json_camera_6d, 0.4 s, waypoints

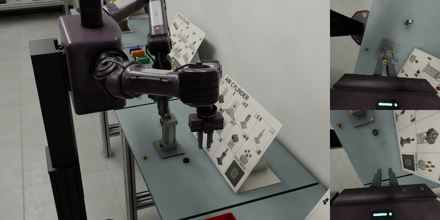R 139 121 1330, 0 85 52, 99 -8 13, 19. L -8 7 1516, 0 86 52, 80 -31 51, 12. Base. Camera 966, 0 -86 -52
{"right": {"position": [0.139, 0.121, 1.330], "rotation": [-0.156, -0.513, 0.844, 0.988, -0.084, 0.132], "gripper": 0.019}, "left": {"position": [-0.008, 0.007, 1.516], "rotation": [-0.598, -0.414, 0.686, 0.801, -0.310, 0.512], "gripper": 0.012}, "base": [0.000, 0.000, 0.000]}

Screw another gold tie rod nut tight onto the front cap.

{"right": {"position": [0.139, 0.122, 1.330], "rotation": [-0.156, -0.513, 0.844, 0.988, -0.085, 0.131], "gripper": 0.019}, "left": {"position": [-0.008, 0.007, 1.516], "rotation": [0.272, -0.497, 0.824, 0.962, 0.136, -0.235], "gripper": 0.000}, "base": [0.000, 0.000, 0.000]}
